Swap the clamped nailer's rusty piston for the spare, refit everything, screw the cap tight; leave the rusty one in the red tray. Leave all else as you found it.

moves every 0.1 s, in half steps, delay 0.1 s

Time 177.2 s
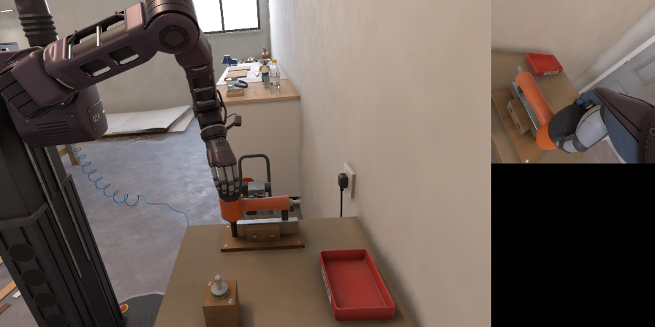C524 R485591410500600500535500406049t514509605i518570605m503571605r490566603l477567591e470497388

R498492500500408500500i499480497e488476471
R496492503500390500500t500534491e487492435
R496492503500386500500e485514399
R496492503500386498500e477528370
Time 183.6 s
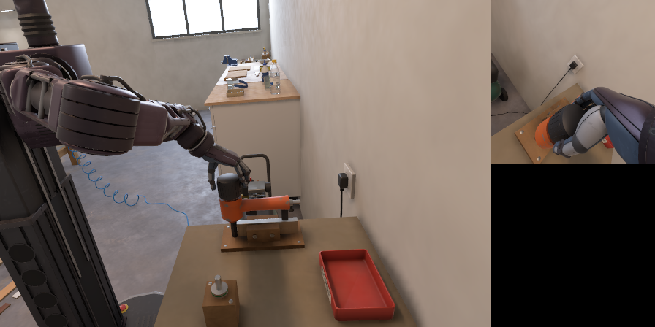C524 R484590410499600500599501514062t513502604i518577605m503576605r489577602l477576591e455525342

R502498500498594500500e571362652
R505494491496604499500e547380655
R503496494496612501500e527426632
R501498494496618501500e515454611
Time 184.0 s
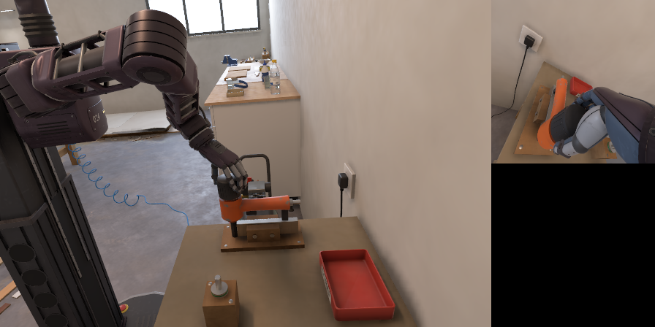C524 R485591410500600502586501449062t513502604i518577605m503576605r489577602l477576591e469505369

R501498496496608501500e505460596
R500496500498570500500e498472563
R500496502
hold
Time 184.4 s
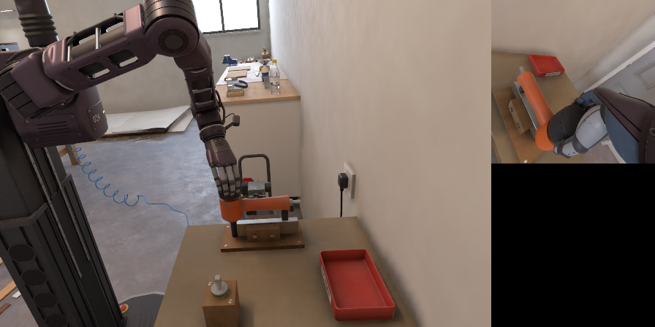C524 R485591409500600500534500406062t513502604i518577605m503576605r489577602l477576591e470498387

hold
hold
hold
Rt499505500i500496500m500495500r500495500l500495500
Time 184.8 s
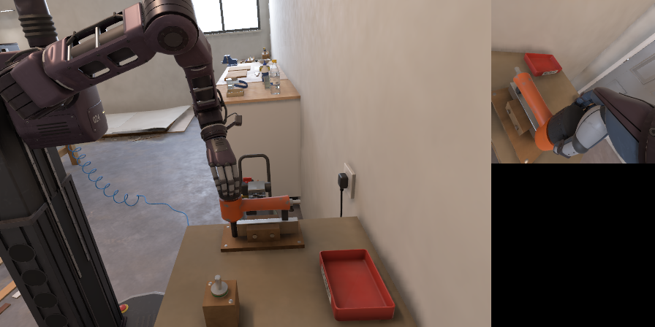C524 R485590409500600500532500405062t513502604i518577605m503576605r489577602l477576591e470498388

Rl500495500
Rt500505500i500496500m500495500r500495500l500497500
Rt500501500i500496500m500495500r500495500l499501499
Rt500499500i500496500m500495500r500495500l499502498
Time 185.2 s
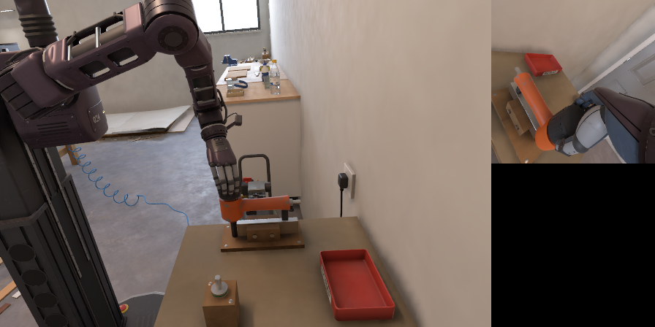C524 R485590409500600500532500405054t513505604i517573605m504572605r489572602l478569593e470498388

Ri500496500m500499500r500495500
Ri500495500r500495500l499506498
Rt500501500m500501500r500495500
Rt500508500i500497500m500497499r500498500l500499500
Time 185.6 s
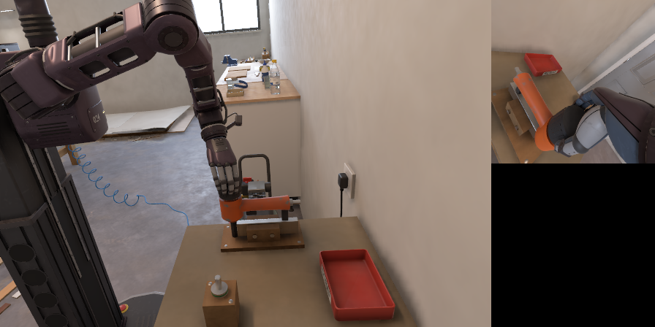C524 R485590409500600500532500405053t513504604i517569605m503570606r489566602l477571592e470498387

Rt501522498i500491499m500494499l500498501
Rt502533494i500484497m500490498l500497501
Rt502534493i500482497m500490498r500496499
R498498502500498500500t502534492i499480496m500488498r501494499l501500500
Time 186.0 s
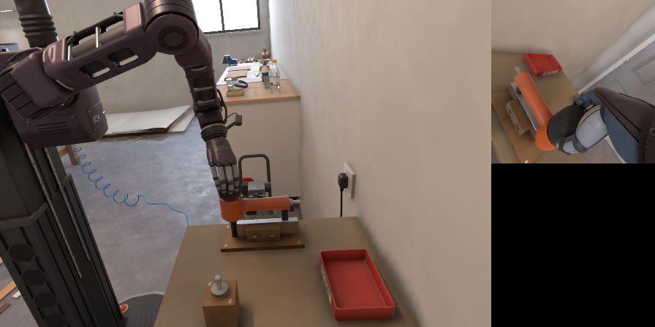C524 R485590409500600500532500405049t513508605i518569605m503570605r489565602l477572592e470498388

R498496502500484500500l500501500
R497494504500462500500
R497494504500428498500e492478485
R497494506500400498500
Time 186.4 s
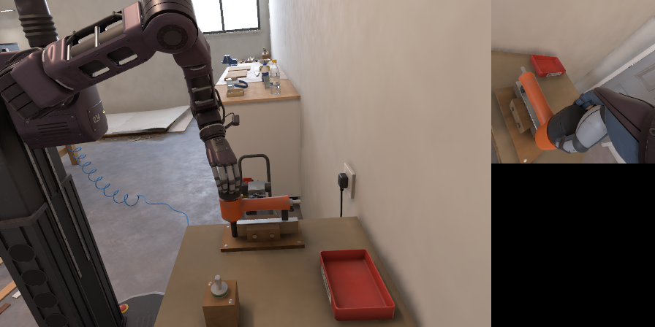C524 R485590409500600500543500410048t514508605i517568605m503569605r489564602l477572592e470497387

R495494507500384500500e487492431
R495494505500382500500e481516389
R495494505500382500500e471532361
R493494505500382498500t500533492r500494499e456540352
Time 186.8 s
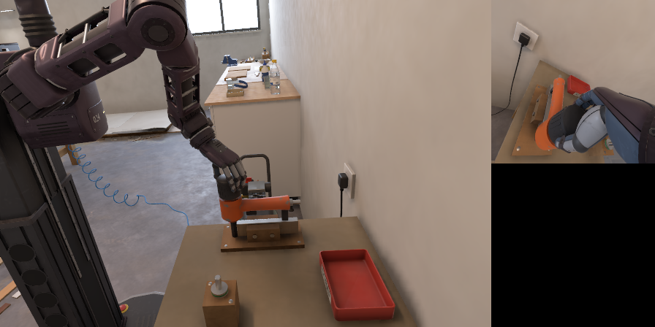C524 R485590410499600500593501462048t514508605i517569605m503569605r489564602l477572592e467496374

R492494503502382498500e439538359
R494494503502384500500e434532382
R494494501500398500500
R494494501500412500500
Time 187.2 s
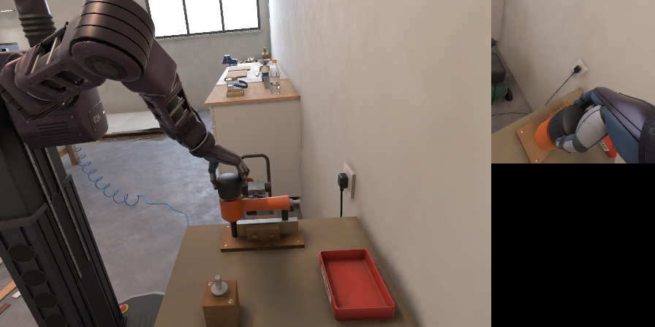C524 R484590410499600500591501541048t514508605i517569605m503569605r489563602l477572592e458503348

R494496501500424500500t499533492m501488497
R496494501502438500500
R496494501502450500500
R498496500502456500500
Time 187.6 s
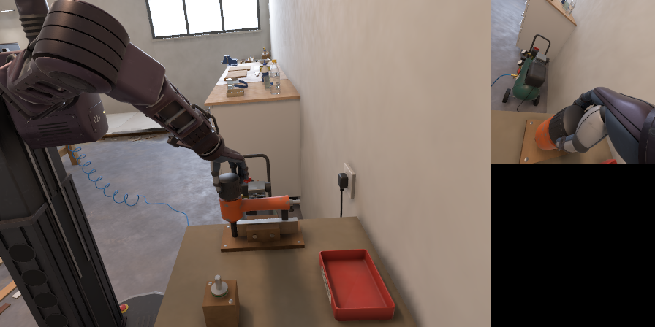C524 R484590410500600499556501583048t513508605i517569605m503570605r489564602l477572592e452505342

R500496500500458500500e499508496
R500494500500460500500
R500496500500450500500e493560479
R500494500500430502500e495584480
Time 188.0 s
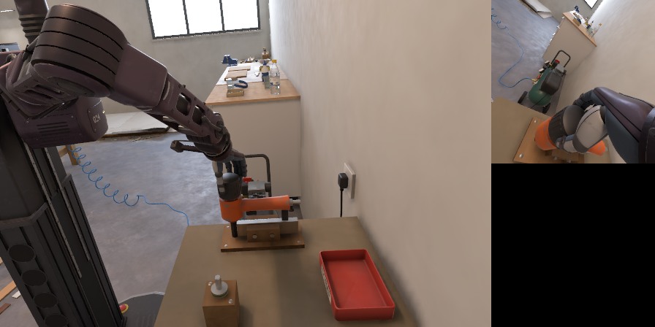C524 R484590410500600499529501596048t513508605i517568605m503570605r489563602l477572592e452507341

R500492498500412502500
R500492498502398502500
R500490498502388502500t498533492r501494499
R500490500502382502500e556510569
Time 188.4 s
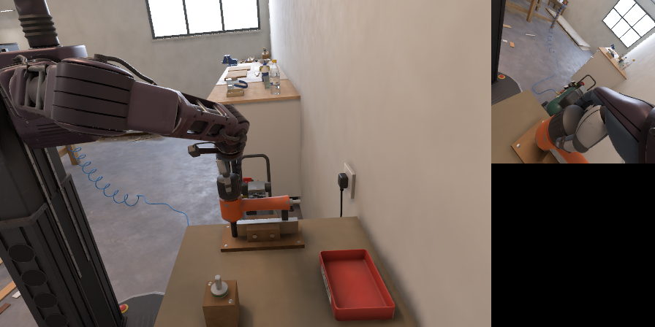C524 R484590409500600499473501596048t513508605i517569605m503570605r489563602l477572592e454520341

R500492500500386502500e555494581
R500494502500422502500e538488559
R501496504498466500500
R498498502498492500500
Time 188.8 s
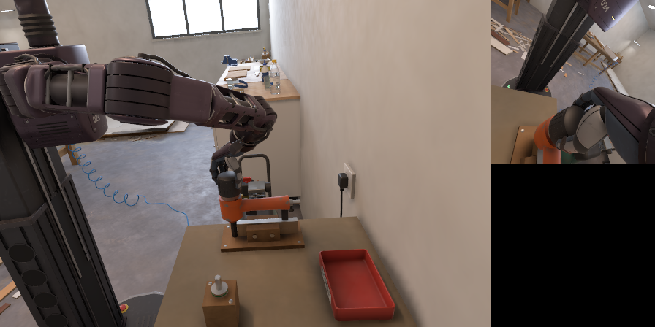C524 R484589409500600501416500555048t511508605i518567605m503569605r489564603l477572592e464521354

hold
Rt501534492i499485498m501488498r502492498
hold
R499494504
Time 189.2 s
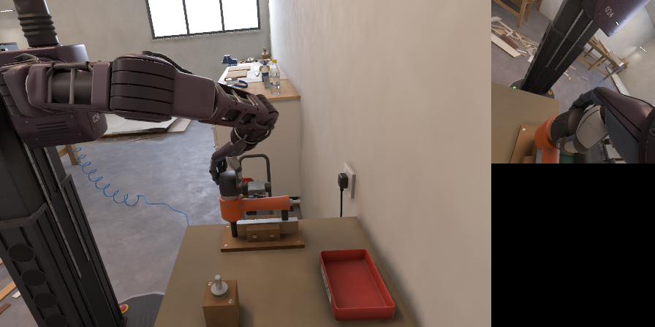C524 R484589408500600500414500552046t511508605i518564605m503569605r488566603l477572592e464520355

R499480504
R498460500500502500500
R493438493500504500500e485454482
R485428476500506500500e476446469
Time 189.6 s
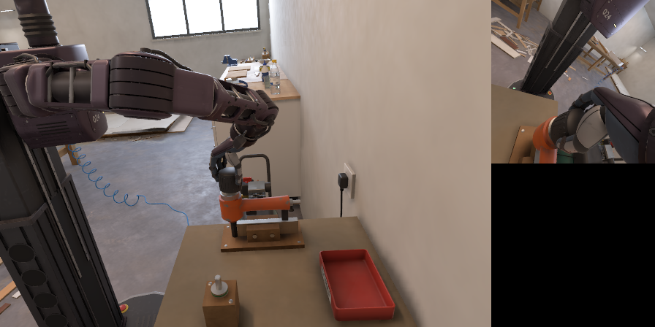C524 R484585409500600500415500552046t512508605i518564605m504569605r489566602l477572592e464519354

R469442446500508500500e454460440
R454468415500508500500e437486420
R446494400500506500500e426504413
R447514402500506500500e425518421
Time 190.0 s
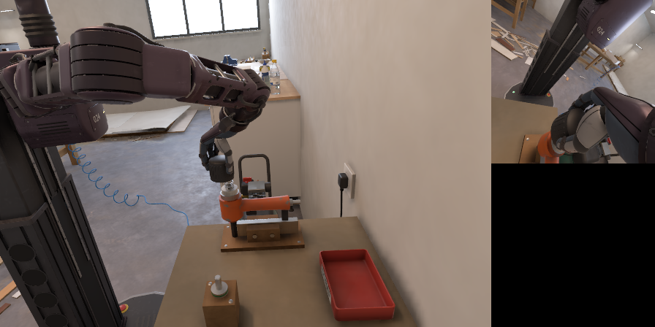C524 R479574399500600500417500556046t512508605i518564606m504569605r489566602l477572592e456511344

R452544416500508500500e433528436
R463572432498508500500e452532458
R476594455498506502500
R487606476498506500500
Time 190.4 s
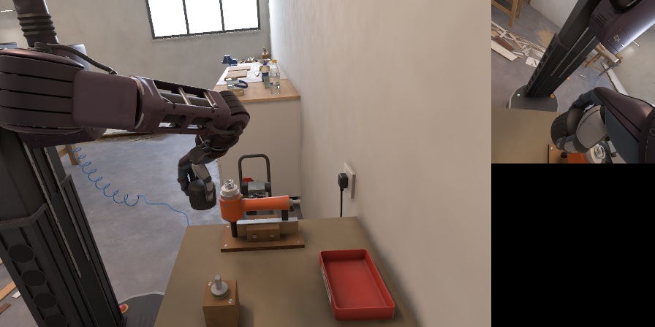C524 R470582381500600500420500560046t512508605i518564606m504569605r489566602l477572592e442516330

R493612491500506500500
R498614498500506500500
R500610502500506500500t502534492i498487497
R498604502500506498500
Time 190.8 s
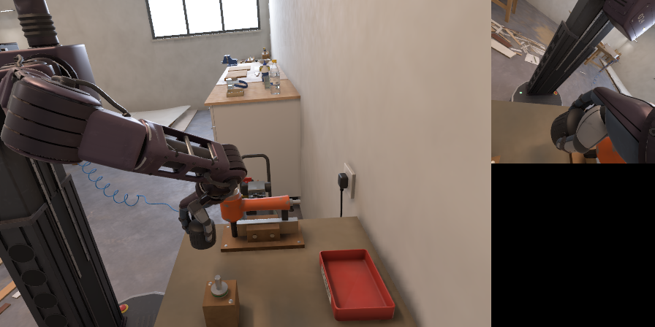C524 R468604377499600500423499564046t512508605i518564606m504569605r489566602l477572592e445524332

R498582502
R498560502500502498500
R498544502
R498532502
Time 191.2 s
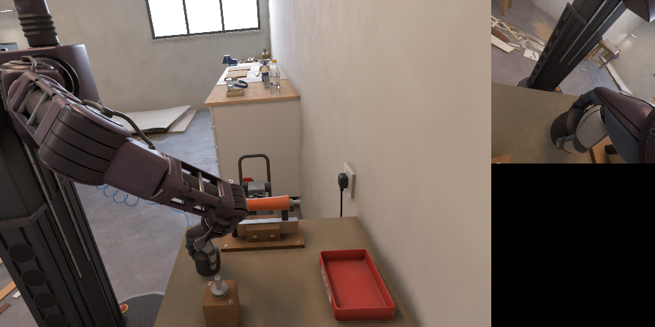C524 R468622377500600500425500566046t513508605i517564605m503569605r489566602l477572592e449534337

R498518502
hold
hold
Rt500524496i499491498m500492499r502495499
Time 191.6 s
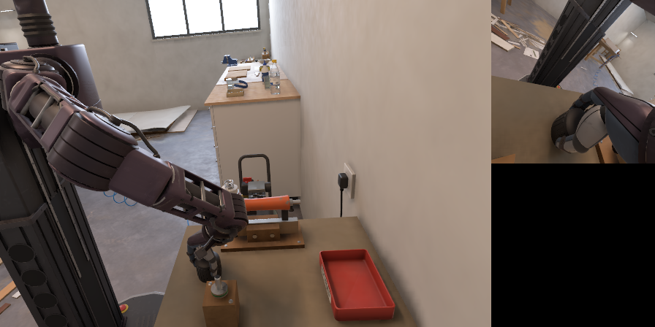C524 R468626377500600500425500566046t513508605i517564605m503569605r489566602l477572592e449536338

Rt500507500i500497500m500498500r501498500
Rt500499500i500501500m500501500r500501500l500501500
Rt500497500i500503500m500503500r500503500l500503499
R500502500t500495500i500507500m500505500r500507500l500505498
Rt500493500i500513500m500511500r500512500l500507497
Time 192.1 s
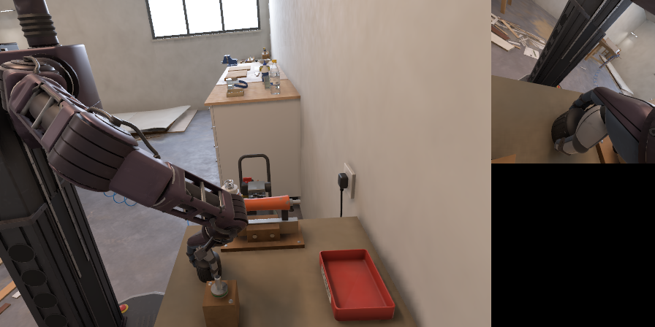C524 R468627377500600500425500566051t513505605i518566605m503571605r489568602l477574592e449536338

Rt500496500i500510500m500507500r500509500l500505498
Rt499499500i500505500m500502500r501504500l500503499
hold
Rt500501500
R498492502t500501500
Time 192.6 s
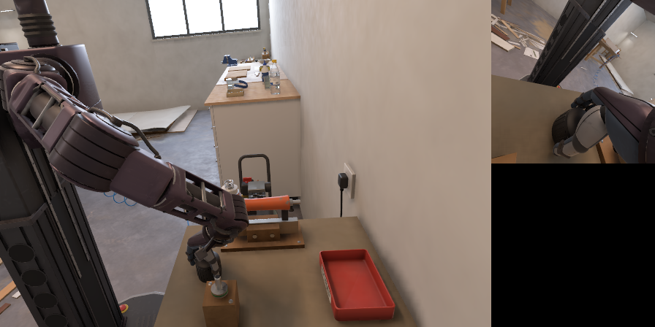C524 R468627377500600500425500566063t513501605i518577606m503577606r490577602l477577591e449536338

R498470502
R498446502500502498500l500501500
R498430500501506490500e473452467
R496428501500510482500e456456457
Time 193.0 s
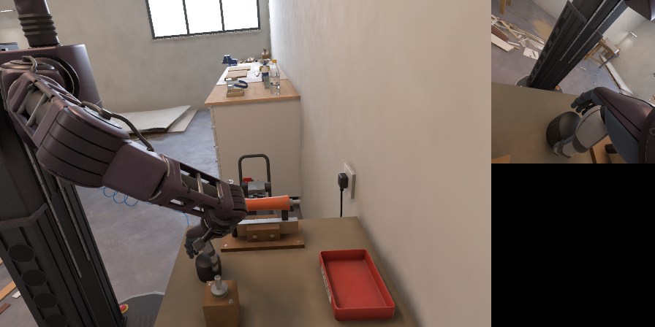C524 R468620378501600500425501567063t513501605i518577606m503577606r490577602l477578591e448534336

R494436501501514474500e437470450
R492446501502518469500e427480449
R494450501504520467500e421484452
R494450503506520467500
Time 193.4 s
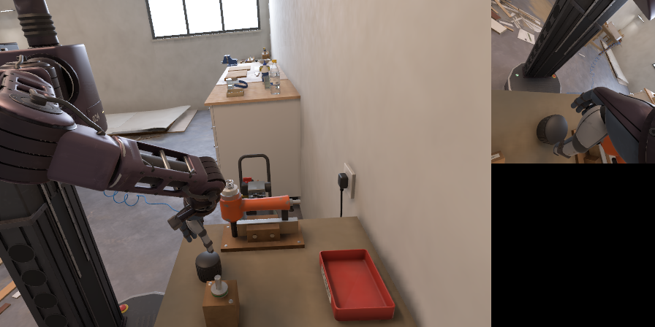C524 R468607377520598500434514574062t513501605i518577606m503577606r490577602l477578591e437526327

R496446503508520467500
R497444504508520467500
R497442506510520468500
R499442510512522470500
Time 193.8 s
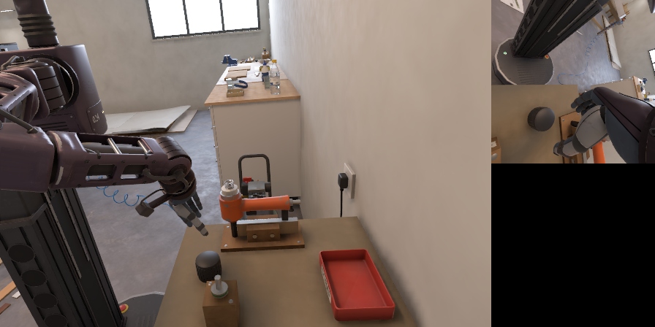C524 R468596378542591500450523583062t513501605i518577606m503577606r490577602l477578591e421524319

R504442516515524474500
R507444525515526480500
R515448536519528487500
R522454547520530497500
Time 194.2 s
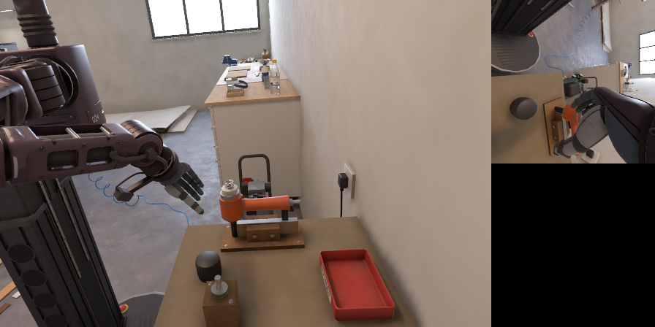C524 R469584381557582500469521593062t513501605i518577606m503577606r490577602l477578591e409524316

R527466555521530509500
R530478559518528518500
R530488559515526524500
R530494559512524529500
